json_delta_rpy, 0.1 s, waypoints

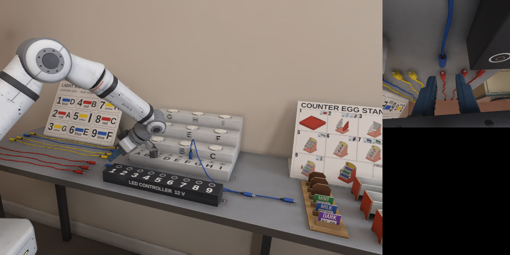R 328 435 51, -72 19 -67, -25 -97 -1, 25. Base. Camera 584 -418 427, 4 96 -29, 100 -3 3

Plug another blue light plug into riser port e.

{"arm": {"position": {"x": -10.5, "y": 7.1, "z": -18.9}, "rotation": {"roll": 0.3, "pitch": -0.6, "yaw": 0.7}}, "base": {"forward": 0.8, "left": 0.0, "turn_left": 0.0}}
